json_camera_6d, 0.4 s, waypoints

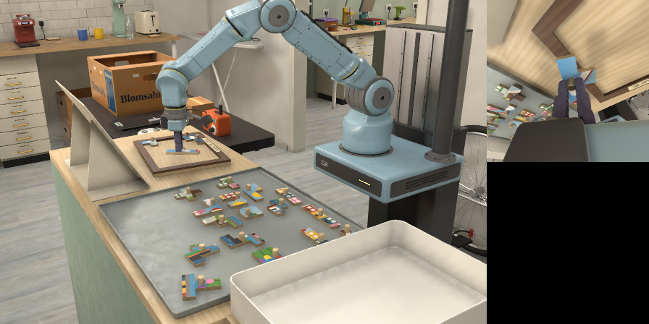R -185 -45 1451, 3 93 36, 8 -36 93, 11. Base. Camera 1417, -2 -93 -36
{"arm": {"position": [-0.185, -0.045, 1.451], "rotation": [-0.997, -0.005, 0.083, 0.079, -0.363, 0.928], "gripper": 0.011}, "base": [0.000, 0.000, 0.000]}

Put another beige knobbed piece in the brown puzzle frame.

{"arm": {"position": [-0.255, -0.078, 1.543], "rotation": [-0.847, -0.175, 0.501, 0.531, -0.319, 0.785], "gripper": 0.000}, "base": [0.000, 0.000, 0.000]}
